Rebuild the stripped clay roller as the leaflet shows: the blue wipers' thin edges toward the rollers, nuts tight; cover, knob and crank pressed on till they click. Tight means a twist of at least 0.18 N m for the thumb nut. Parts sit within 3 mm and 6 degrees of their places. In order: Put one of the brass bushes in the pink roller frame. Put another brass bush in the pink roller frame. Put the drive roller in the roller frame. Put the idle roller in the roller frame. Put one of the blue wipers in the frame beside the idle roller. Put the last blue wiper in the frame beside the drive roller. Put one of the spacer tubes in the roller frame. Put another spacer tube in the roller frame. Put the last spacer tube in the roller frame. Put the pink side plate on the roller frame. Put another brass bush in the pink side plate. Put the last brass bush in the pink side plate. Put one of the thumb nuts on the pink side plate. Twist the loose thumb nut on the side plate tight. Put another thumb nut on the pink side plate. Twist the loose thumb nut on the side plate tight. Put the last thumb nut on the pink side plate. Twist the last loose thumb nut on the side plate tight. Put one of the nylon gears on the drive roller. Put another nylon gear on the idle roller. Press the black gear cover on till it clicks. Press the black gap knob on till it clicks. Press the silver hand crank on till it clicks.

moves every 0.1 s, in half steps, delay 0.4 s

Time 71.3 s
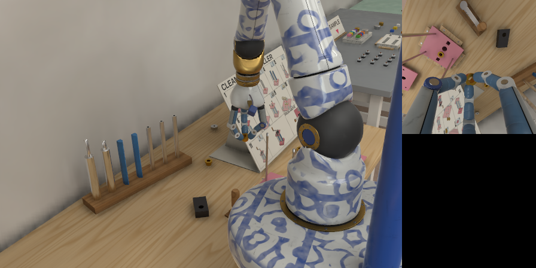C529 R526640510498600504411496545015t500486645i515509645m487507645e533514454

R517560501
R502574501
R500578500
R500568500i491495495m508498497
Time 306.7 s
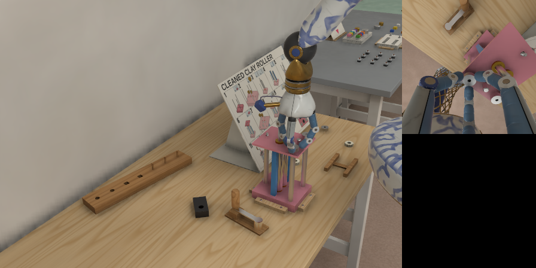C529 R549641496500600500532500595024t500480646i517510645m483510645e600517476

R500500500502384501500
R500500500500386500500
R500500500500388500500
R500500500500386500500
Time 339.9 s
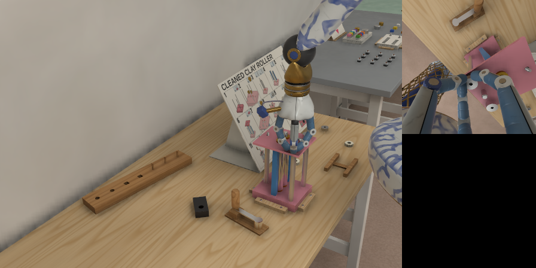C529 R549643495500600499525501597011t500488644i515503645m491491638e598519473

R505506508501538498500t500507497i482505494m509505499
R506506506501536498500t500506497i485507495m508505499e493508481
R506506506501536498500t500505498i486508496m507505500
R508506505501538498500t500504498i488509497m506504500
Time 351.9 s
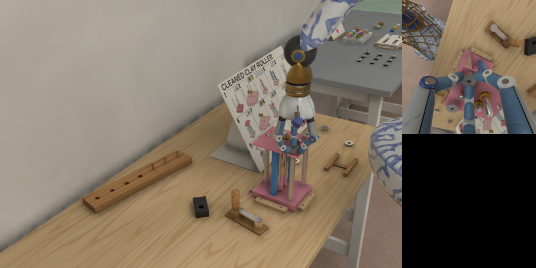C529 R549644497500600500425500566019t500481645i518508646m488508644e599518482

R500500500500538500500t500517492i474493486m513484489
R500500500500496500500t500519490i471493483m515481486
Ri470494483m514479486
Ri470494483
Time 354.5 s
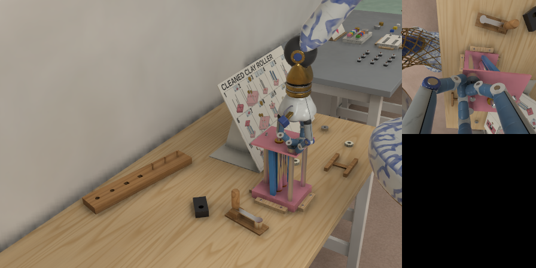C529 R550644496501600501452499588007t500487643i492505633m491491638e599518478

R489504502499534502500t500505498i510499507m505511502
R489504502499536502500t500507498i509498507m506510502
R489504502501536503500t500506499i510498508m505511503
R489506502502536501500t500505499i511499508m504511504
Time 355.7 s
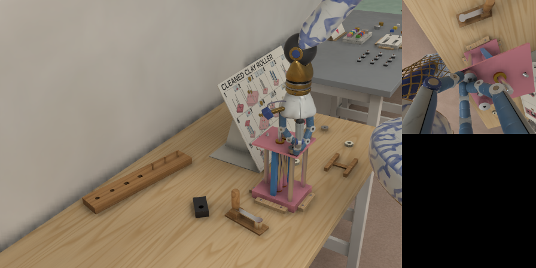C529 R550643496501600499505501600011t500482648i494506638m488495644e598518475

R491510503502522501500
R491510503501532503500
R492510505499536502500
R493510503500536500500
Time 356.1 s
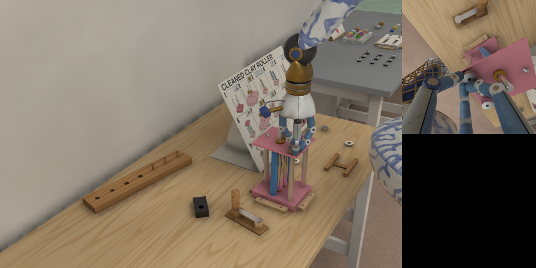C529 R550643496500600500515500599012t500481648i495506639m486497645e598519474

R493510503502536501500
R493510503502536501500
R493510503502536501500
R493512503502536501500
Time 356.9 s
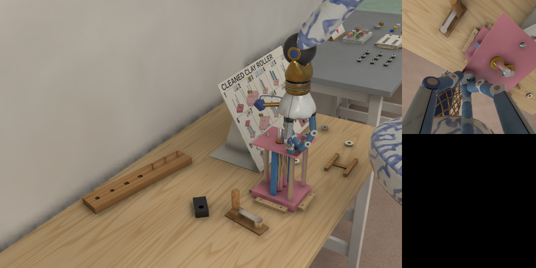C529 R549642496501600500559500581014t500480648i495508639m485504648e598519471

R494512501500536500500
R493514503500534500500
R493514503502520501500
hold
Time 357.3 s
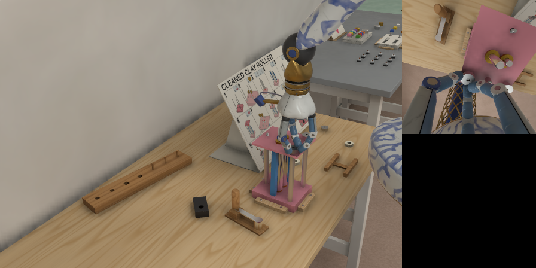C529 R549642496501600500578499562016t500479648i495509639m484506648e597520467

R496514502501502503500
hold
hold
R497502501500500500500
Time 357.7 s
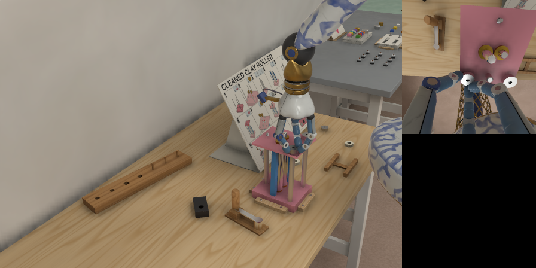C529 R549642496501600500590499544017t500479648i496510640m485509649e596521466

hold
hold
R498504503
R499500502500500500500
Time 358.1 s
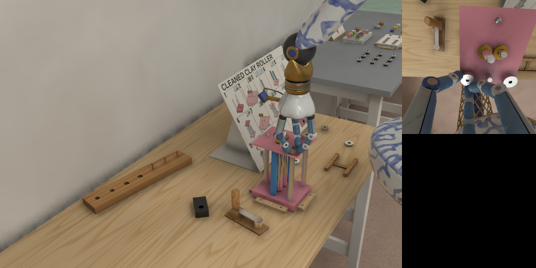C529 R549642496500600500590500543017t500479648i496510640m485509649e597521466

hold
Rt500505498
R499504502m504496498
R500500500
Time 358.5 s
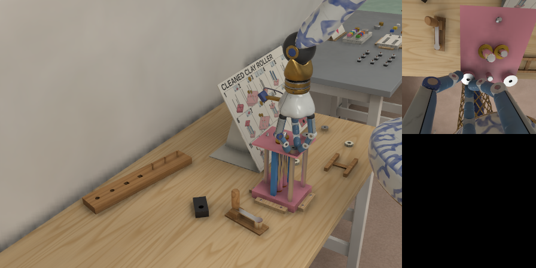C529 R549642496500600500590500543014t500480648i499508642m485509649e597521466

hold
hold
hold
hold
R498512503500498500500t500501500i505502502m502499499
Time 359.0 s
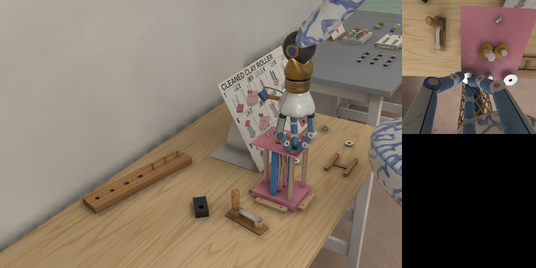C529 R549641496500600500591500543009t500483647i504504644m487508648e598520466

R495520504502488501500t500498500i510504502m498501499
R495516504502450501500t500494500i514506503m494503499
R497510505502412501500t500492501i516507504m493504500
R498504503502394501500t500492501i519507505m494504500
R498496503501390503500i522508507m496503500
R496496502499390502500t500499500i523508507m499501500
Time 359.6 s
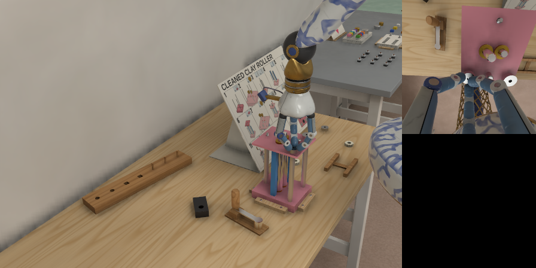C529 R549641496500600500589500546008t500485646i503505643m487508647e597520466

R499502502500390500500t500501500i515505505
R500504500502390501500i500500501
R500506500499390502500i494498499
R500510500499392502500
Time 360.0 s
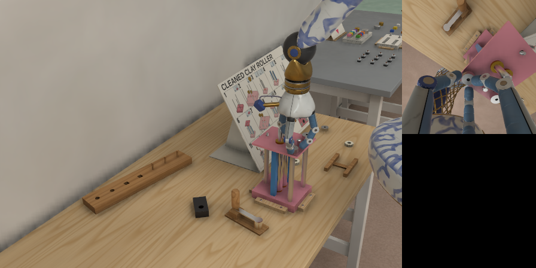C529 R549641496500600500536500593026t500476647i513509644m480511647e599518472

R499510502500400500500t500503500i495498499m502499500
R502506501500436500500t500505500i494497499m504498500
R500502500500476500500t500501500
R500500500500496500500i495497500m504498500
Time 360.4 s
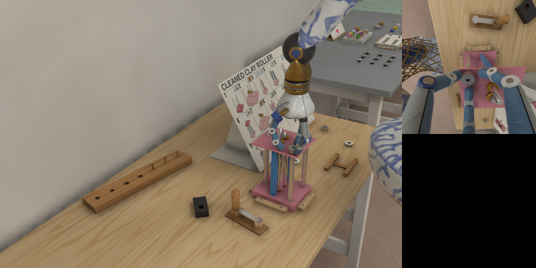C529 R549642496500600500455500589032t500477647i524513648m481511646e599518479

Rt500506498i495497498m505497498
R500500500500500500500t500516493i485491491m515491491
Rt500523489i476486484m523486484
R500500500500502500500t500522489i477486484
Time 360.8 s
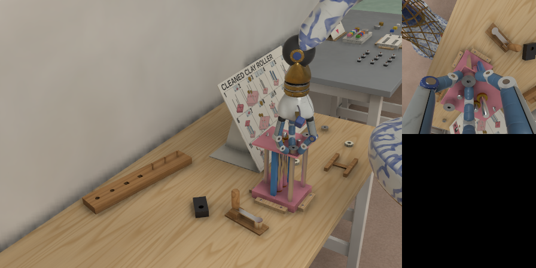C529 R549644496500600500418500557024t500479647i518510647m484510646e599518483

R499500502500516500500t500521489i479486485
R499500502500530500500t500520490i479486486m519487487
R498500499500536500500i479487486m518486487
R498500499500538500500t500520490m517485487
R498500499500538500500t500519490i478490486e499500483
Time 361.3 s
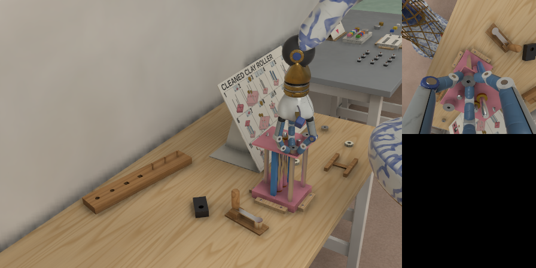C529 R549644497500600500418500557019t500481646i515510646m487509645e599518483

R498500499502538501500
R498500499502538501500i477493487m515484488
R499500502500536500500t500519490i476494486m515482487
R497500501499526502500t500520490i475495486m514480487
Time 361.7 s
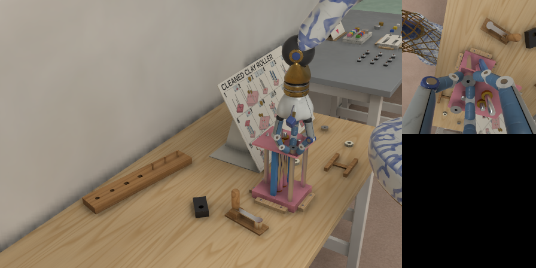C529 R549644497500600500434500576019t500481646i517507646m488510645e598518481

R500500500500490500500i474496486m512478487
R500500500500482500500
hold
hold
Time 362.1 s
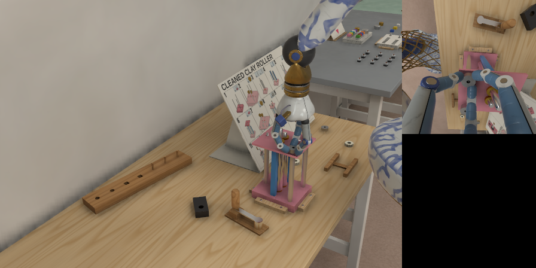C529 R549644496500600500457500590019t500481646i517504645m491512645e598518478

Ri474497486m514478486
R502500501499508502500t501521489i473497485m514477485
R502500501498520503500
R500500500500498500500t501521489m513475485
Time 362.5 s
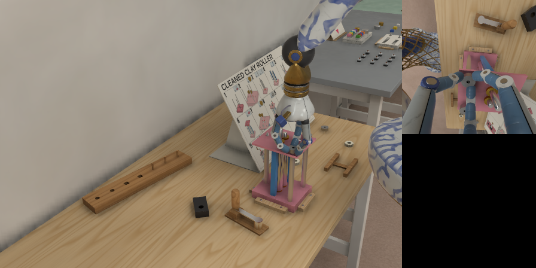C529 R549644496501600501453500588019t500481646i517505645m489511645e598518478

hold
hold
Rt501521489i473497485m514476485
hold
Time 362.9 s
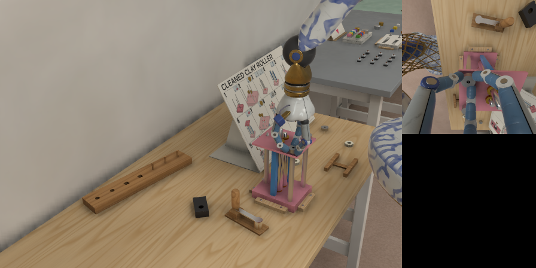C529 R549644496500600501458499591019t500481646i516506645m489511645e598518478

Rt501518491i476497488m516482487
Rt500508497i490498496m506492496
Rt500499500i501500500m499500500
Rm499500500
Rt500498500i501501500m498500500
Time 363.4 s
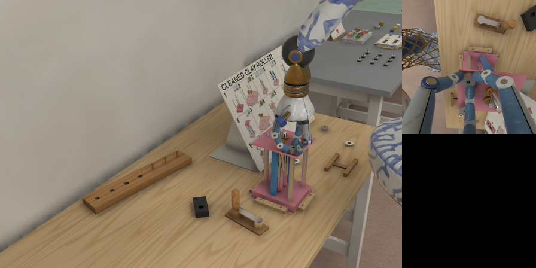C529 R549644496501600501453499588019t500481646i516507645m488510645e598518478

Rm497500500
hold
Rt500499499i500501499
Rm497499500
hold
Rt500501500m496499500
Rm496499501
Rm495499501
hold
R503494499
R504490501497502501500
R503492499496524502500m496499501
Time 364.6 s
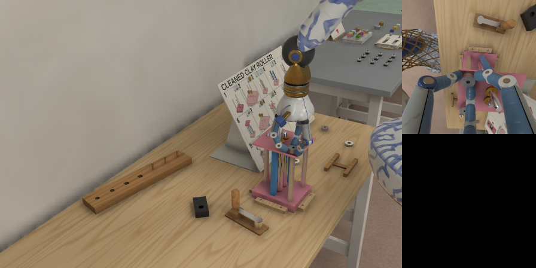C529 R549644496500600501453499588024t500478646i518508645m487512645e598518478

R500496500497548501500m501501500
R500498500500560500500i499500500m502501500
R500500500500562500500
R500504500500542500500t500499500i500501501m499500500
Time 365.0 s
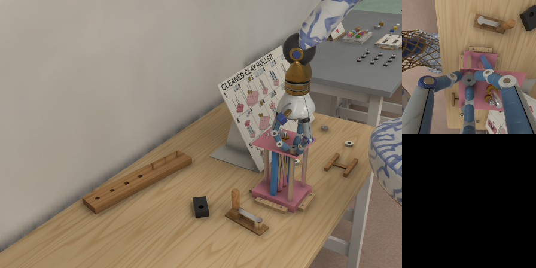C529 R549642496500600500456500590026t500478646i519508645m483511645e599518478

R500508500500516500500i501502501m498500501
R500508500i501502501m497500501
hold
hold
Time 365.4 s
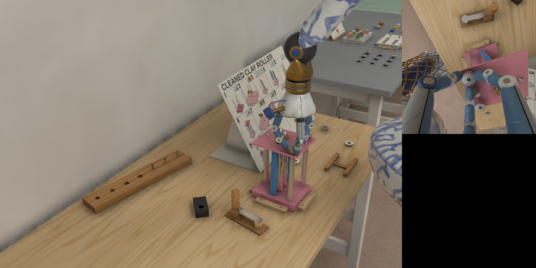C529 R549642496499600499497501600025t500478646i518508645m484511645e599518476

Rt500501500i499501500m500499500
Rt500504500i496499500m503498500
hold
Rt500504500m504498500
Rt500502499i497498499m502498499
Rt500509496i488493494m511493494
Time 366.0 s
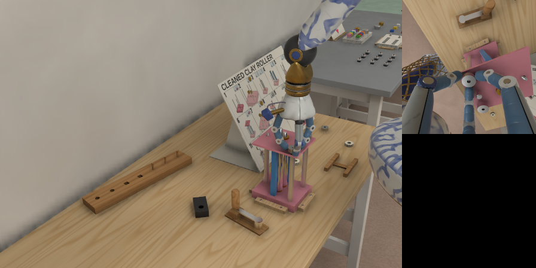C529 R549643496499600500501500600028t500478646i519510646m481511646e598518476

Rt500515492i480488488m518489488
hold
Rm516491490
hold
Rt500514493
R500498500500502500500
R500498500500514500500
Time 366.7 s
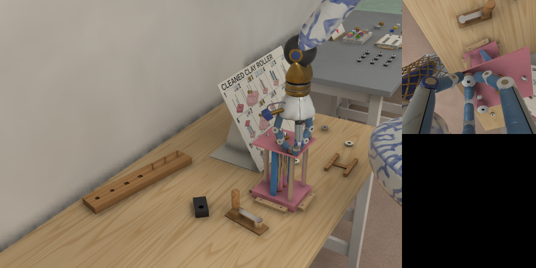C529 R549644496499600500500500600020t500481646i516509646m486508645e598518476

R500498500500528500500
R500498500500536500500
R500498500500538500500t500517491i479487486m517487489
R500498500501538498500t500519490i476487484m518484487
R500498500499536497500i475488484
R500498500500538500500t500514493i480493489m512486491
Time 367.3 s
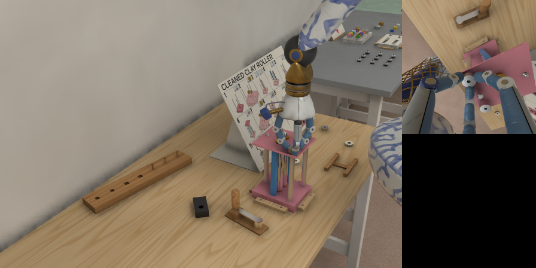C529 R549644496499600500511500599020t500481646i516509646m487509645e598518475

R500500500500538500500t500515492i478493487m513485490
R500498500500538500500t500518491i475493486m515483488
R501498503500536500500t500520489i472493483m517480485
R502498501500528500500t500521488i470494482m518478484
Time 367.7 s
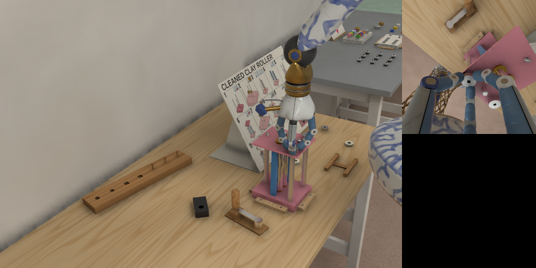C529 R549644496500600500541500591019t500482645i517505645m488511645e598519472

R502498501500520500500m517477485
R502498501500514500500i471497483m517476484
R503498499501512498500
R503498499501512498500i472499484m516474483e499502487
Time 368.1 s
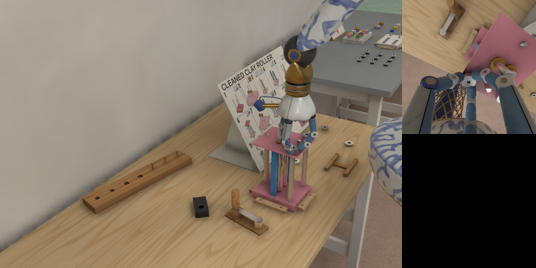C529 R549644496499600500562501578019t500482645i517503645m489512645e597519471

R503498499500512500500
R503498499500514500500i471500484m515472483
R504498498500514500500t501521489i471501485m515471483
R500500500500494500500
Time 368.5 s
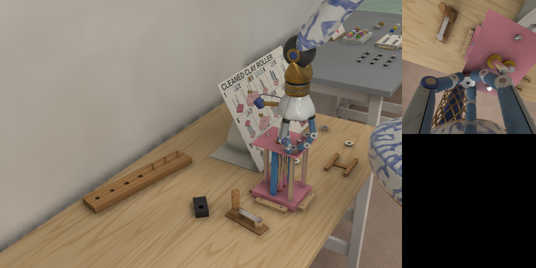C529 R549644496499600500571500570018t500482645i516502644m489513645e597520470

Rt501521489i471503485m514470483
Rt501521488i471503485m514469482
hold
Rt501521488i472503485m515469481
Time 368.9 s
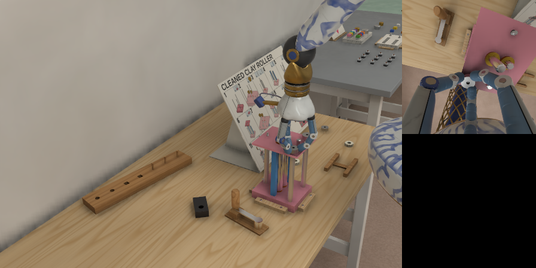C529 R549643496499600500578500563018t500482645i515502644m489513645e597520468

Rt500511495i485501494m512485492
Rt500500501i500499500m501500500
Rt500499500i501500500m500501500
Rt500498500i501501500m498500500
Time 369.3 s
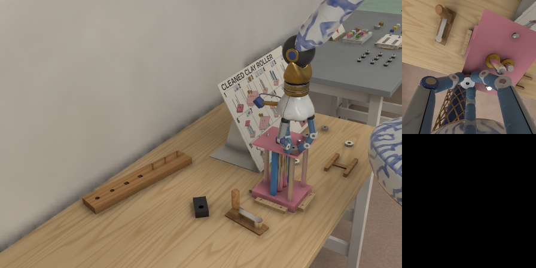C529 R549643497500600500574500567018t500482645i514504644m486512645e596520469

hold
hold
hold
Ri498501499
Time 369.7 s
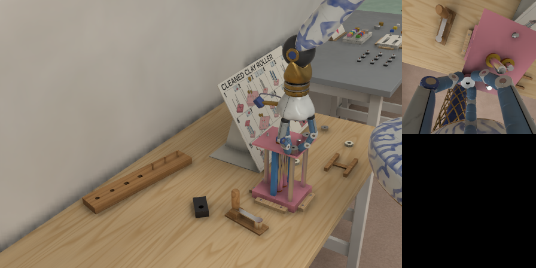C529 R549643497500600500574500567022t500480646i516503645m486514646e597520469

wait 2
R502474501i498501499
R502448501t500498500i500502499m498500500
R504426505t500497500i503504500m496501500
R507418514500498500500i505505502m496500501
R518442538500494500500t500497501i506506503m495500501
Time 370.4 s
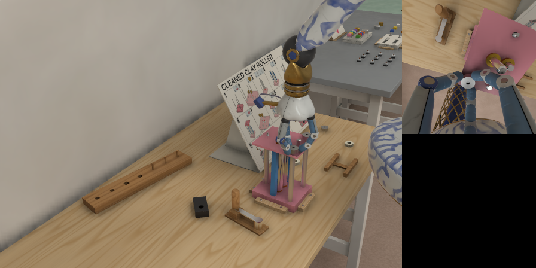C529 R549642497500600500574500567023t500479646i516505644m485514646e598519469

R531476563501490498500t500497501m496499501
R537510579501488498500i503503501
R538532584500486500500m498500500
R541544584500486500500
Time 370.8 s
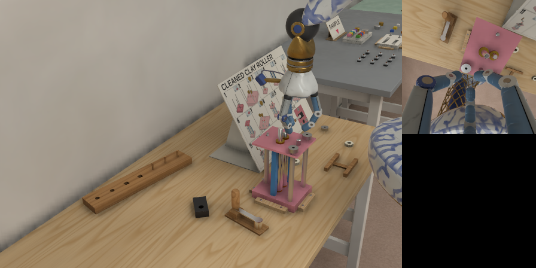C529 R550627499498600500574501568029t500476646i519509645m481514646e607514471

R541548584501488498500i501501500m499500500
R539548583503488499500
R539546583502488501500
R539546583502488501500
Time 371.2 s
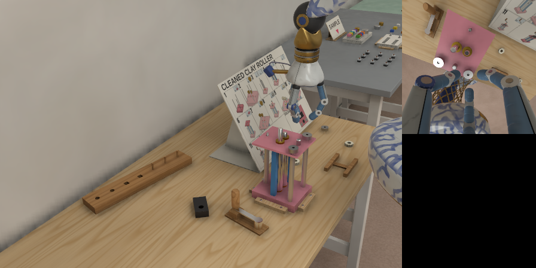C529 R558630516499600500567501574036t500474647i522512646m478513647e608513477

R541548584502486501500
R539548583502486501500
R539546583502488501500
R539546583502488501500
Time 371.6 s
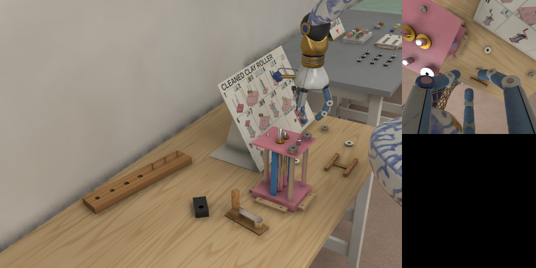C529 R567641534500600500560501580037t500474647i523513646m477513646e600518487

R539546583502488501500
R539548583502486501500
R539548583502486501500
R540546581502488501500
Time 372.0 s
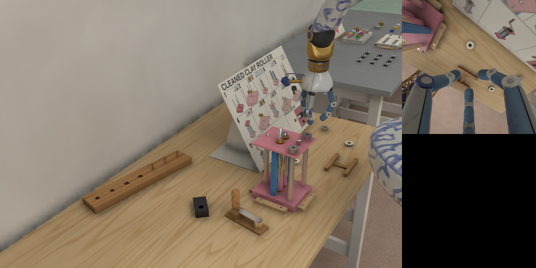C529 R576652553500600500551500586037t500474647i523513646m477513646e595524503

R542546582502488501500
R541546584502488501500
R539546583502488501500
R537546582502488501500
